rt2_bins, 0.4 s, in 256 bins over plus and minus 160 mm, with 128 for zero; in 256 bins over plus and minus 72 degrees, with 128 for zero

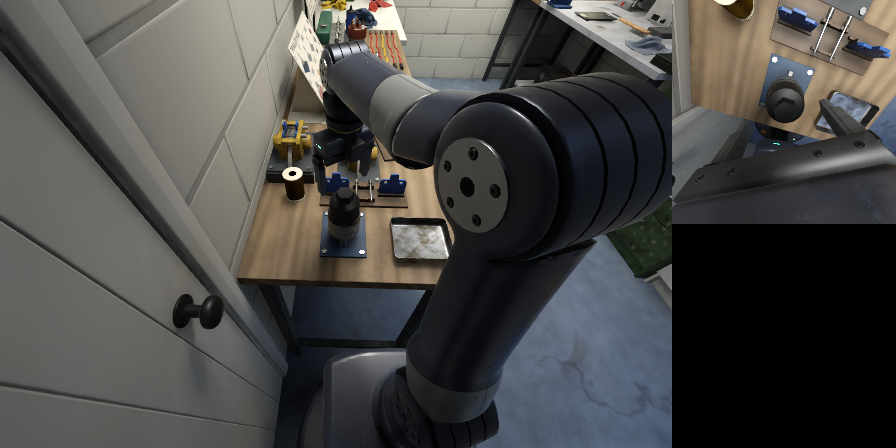R 461 135 195, 0 0 -100, 55 -84 0, 99. Base. Camera 16 154 597, 62 0 -78, 0 -100 0

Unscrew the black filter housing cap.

0 123 124 75 128 128 124 60 128 128 128
